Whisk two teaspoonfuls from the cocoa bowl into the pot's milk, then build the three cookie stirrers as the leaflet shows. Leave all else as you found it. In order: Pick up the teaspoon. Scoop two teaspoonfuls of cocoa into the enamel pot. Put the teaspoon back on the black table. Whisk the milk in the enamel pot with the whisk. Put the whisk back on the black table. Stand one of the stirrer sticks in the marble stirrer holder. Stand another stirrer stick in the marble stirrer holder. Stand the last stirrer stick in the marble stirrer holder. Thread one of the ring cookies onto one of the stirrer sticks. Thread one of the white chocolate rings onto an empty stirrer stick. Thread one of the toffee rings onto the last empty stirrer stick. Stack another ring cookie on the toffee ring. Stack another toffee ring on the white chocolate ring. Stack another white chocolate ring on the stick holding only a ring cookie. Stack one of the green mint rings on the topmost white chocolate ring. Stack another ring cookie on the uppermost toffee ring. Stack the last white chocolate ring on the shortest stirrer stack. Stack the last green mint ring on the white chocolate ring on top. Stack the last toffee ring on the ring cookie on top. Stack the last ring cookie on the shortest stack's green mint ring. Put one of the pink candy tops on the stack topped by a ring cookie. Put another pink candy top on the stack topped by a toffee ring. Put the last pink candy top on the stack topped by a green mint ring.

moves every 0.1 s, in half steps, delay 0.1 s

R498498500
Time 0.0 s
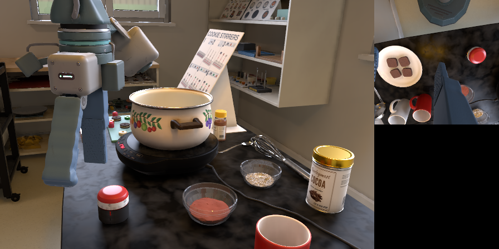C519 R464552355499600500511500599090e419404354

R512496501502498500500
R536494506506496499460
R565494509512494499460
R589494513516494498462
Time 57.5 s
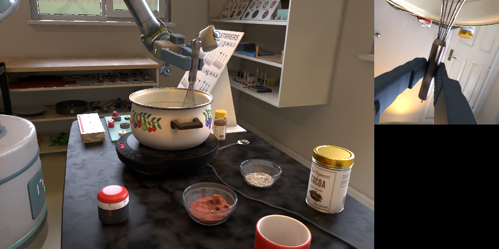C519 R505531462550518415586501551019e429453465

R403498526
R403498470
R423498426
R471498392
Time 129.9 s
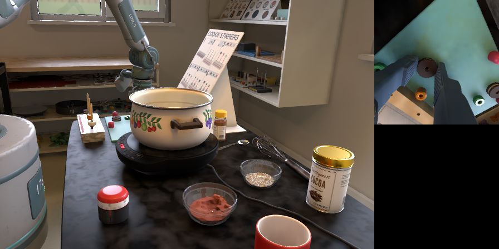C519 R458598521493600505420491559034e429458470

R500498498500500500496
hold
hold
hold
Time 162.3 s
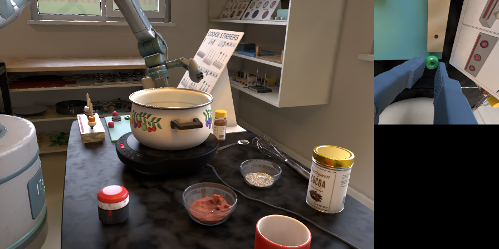C519 R484582511525594477597478513022e427454468

R462420514500464500500
R458442514500460500500
R458460514500460500500
R456468516500460500500
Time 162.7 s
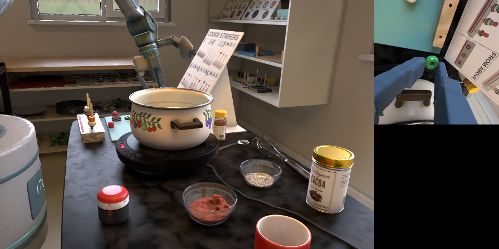C519 R478568514529594483591478534022e420446463

R456472516500460500500
R456476516500460500500
R456480516500460500500
R456482516500460500500
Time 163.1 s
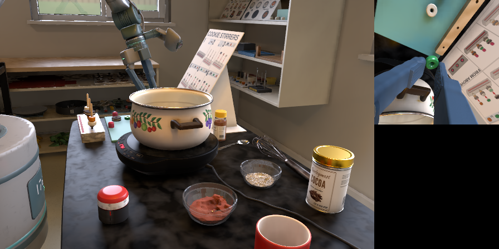C519 R469563518533594492578477558022e413440460

R456484516500460500500
R456486516502460500500
R454488515502460502500
R454490515500460502500
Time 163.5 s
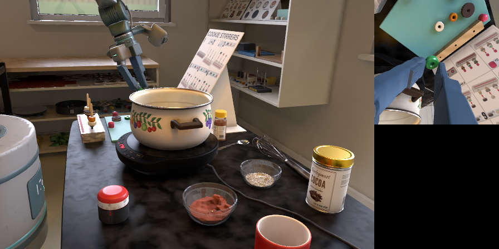C519 R459560522535594503555477580022e407435456

R454490515500460500500
R454492513502460500500
R454492515502460500500
R456494516500460500500
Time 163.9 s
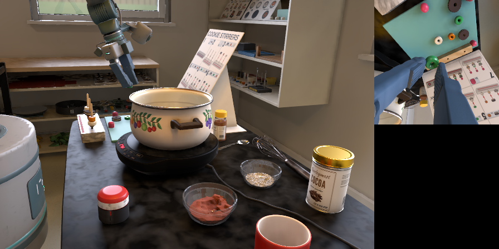C519 R450559526532594513530477593022e403432453

R454496515500460502500
R454494515500460502500
R454494515502460500500
R454496515502460500500
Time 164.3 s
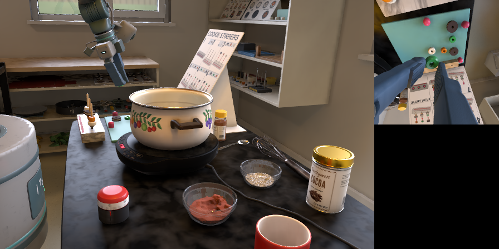C519 R442558529528594520506478597022e401431452

R452500515500460500500
R452498515500460502500
R452500513500460502500
R454500513502460500500
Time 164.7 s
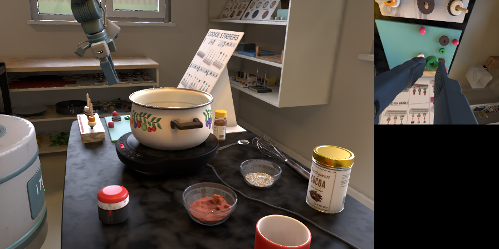C519 R433558533521594527478478595022e398430451

R454500515502458500500
R452500515500458500500
R452500513500460502500
R452502513500460502500
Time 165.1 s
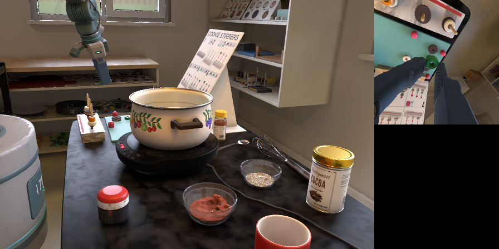C519 R423559537512594533449478583022e397430452

R452502513500460500500
R452502513500458500500
R454502513500460500500
R459502512502462502500
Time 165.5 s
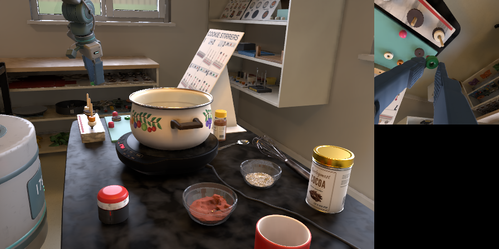C519 R413560540502594534428478565022e395431454

R465500509502470502500
R475498506500480500500
R486498503500490500500
R494498499
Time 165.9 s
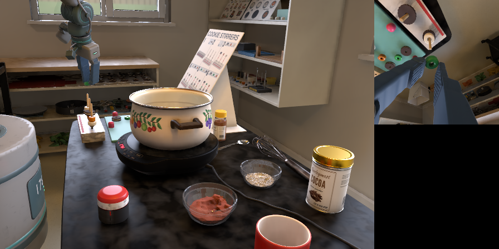C519 R408561542496594534417477552022e395431455

hold
hold
R501512492
R501528486
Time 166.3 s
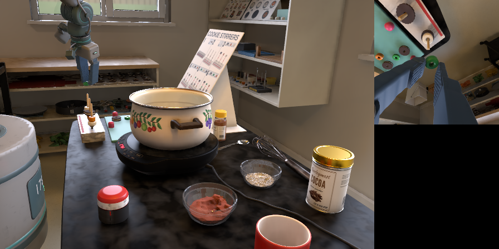C519 R407561542495594534417477550022e395432455

R501532486
R499524490
R499518494
R498518496
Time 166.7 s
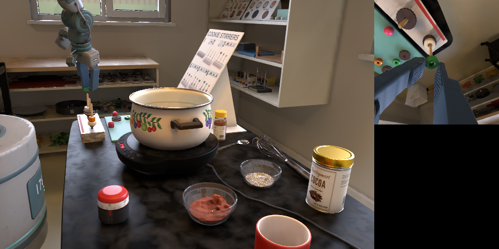C519 R407566540495594534417477550022e396433457

R498522498
R498528498
R498540498
R498546498
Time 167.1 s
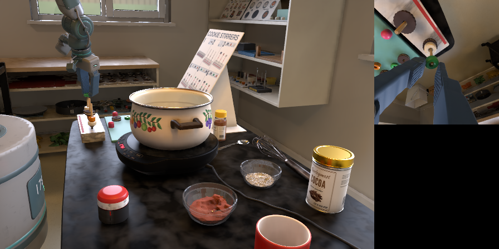C519 R407572540495594534417477550022e397437462

R498542498
R498528498
R498512496
R500502496
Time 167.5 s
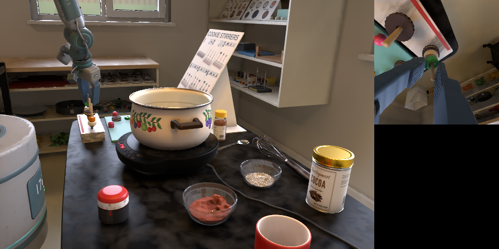C519 R407581540495594534417477550022e398440466

R500498498
hold
hold
R498498498500498500509
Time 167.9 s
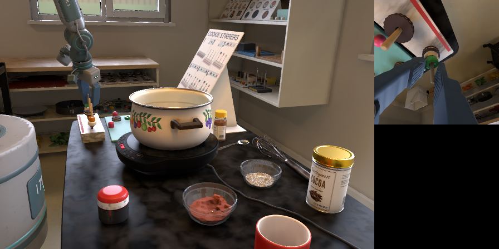C519 R407581540495594534417477550022e398440466

hold
hold
hold
R500494498
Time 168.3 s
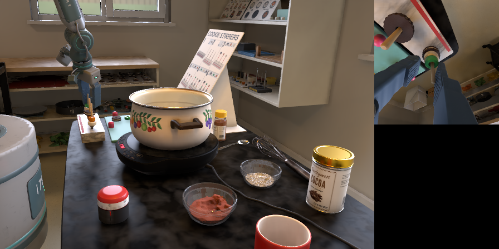C519 R407581540494594534416477550031e398441466

R498480498
R496462500
R494436499
R502420500500500500512
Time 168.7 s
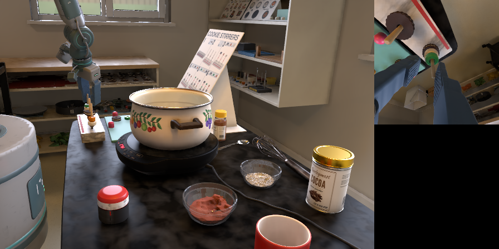C519 R407577540494594534416477550031e397439464

R527426509494502499500
R558450520488504501500
R581490530482504500500
R589520531482504502500
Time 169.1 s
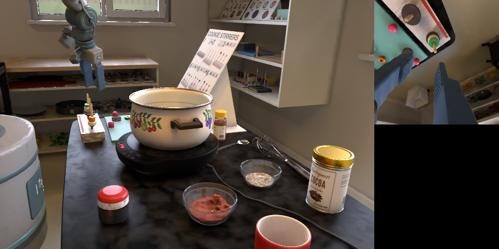C519 R414563543495595529417479552043e400436460

R587542531482504502500
R584550529484504500500
R582556528486504501500
R580556528486504501500
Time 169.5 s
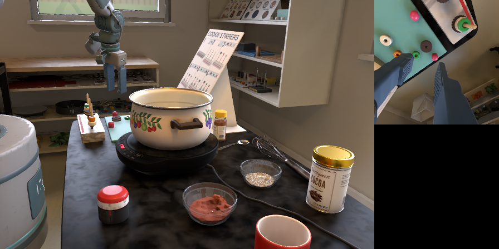C519 R432573550494598517419485557043e411450472

R574556526486502501500
R566552523488502501500
R549540517492502499500
R533526511494502499500
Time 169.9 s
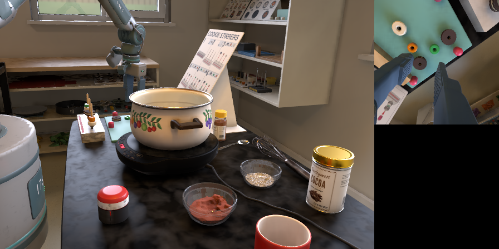C519 R447584555492599507420490559043e419465481

R516510506
hold
hold
hold
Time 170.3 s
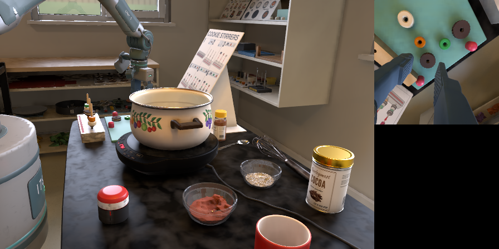C519 R450587557492600505421491560043e421469482

R496512502
R494528503
R494534503
R498526502
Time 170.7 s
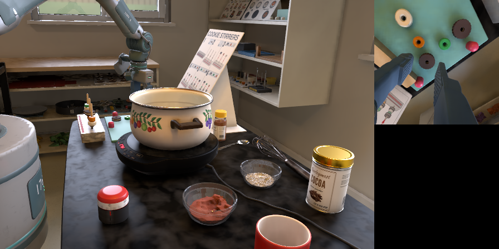C519 R450591557493600505421491560043e421472484

R498520500
R498520498
R498520498
R500518498
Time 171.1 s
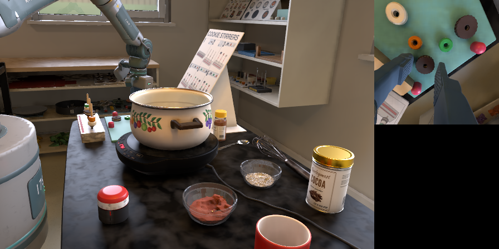C519 R450595558493600505421491560043e421474485

R498510498
R498502498502500500488
R500498496
R503498494
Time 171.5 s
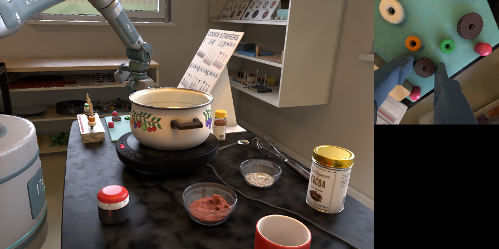C519 R450598558493600505420491560040e422475485

hold
hold
R500498498500502498496
hold
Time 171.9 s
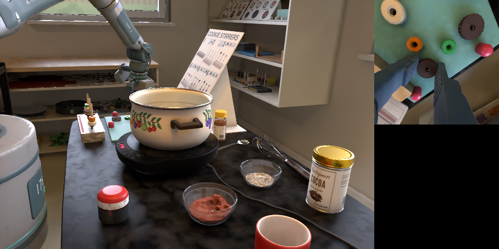C519 R450598557492600506420491560034e422475485

R500498498500500500500
hold
hold
hold
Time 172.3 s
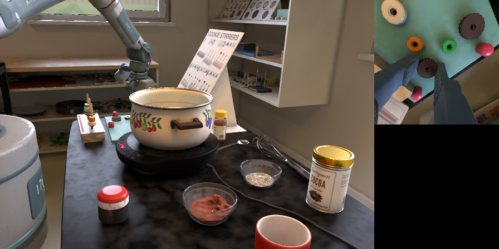C519 R450598557493600505421491560034e422475485

R498482498
R496464496
R491440487
R483426474
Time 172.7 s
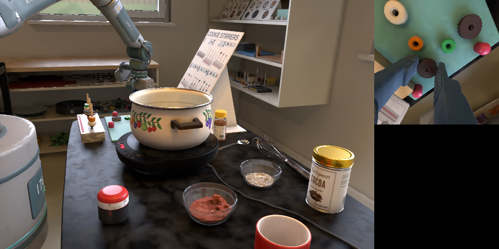C519 R450594557493600506421491560034e421471483

R469420453
R458424435
R451430425
R448436420
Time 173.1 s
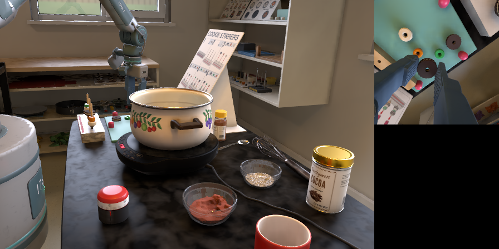C519 R444579547493600506421491560034e415453473

R446442418
R444446416
R442452414
R441458412
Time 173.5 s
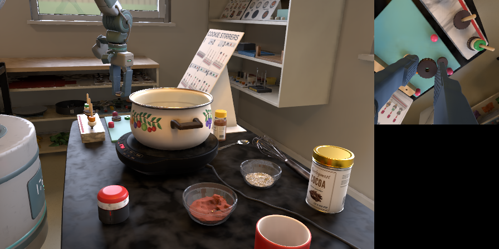C519 R434569533493600506421491560034e410441463

R442470414
R446482420
R458492435
R470498455
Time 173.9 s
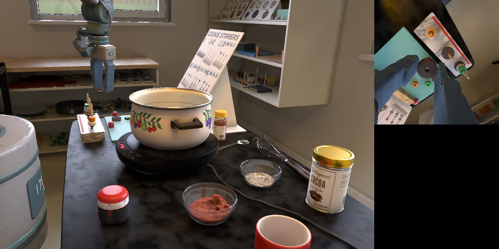C519 R422563515493600506421491560034e401429449

R485500474
hold
hold
hold
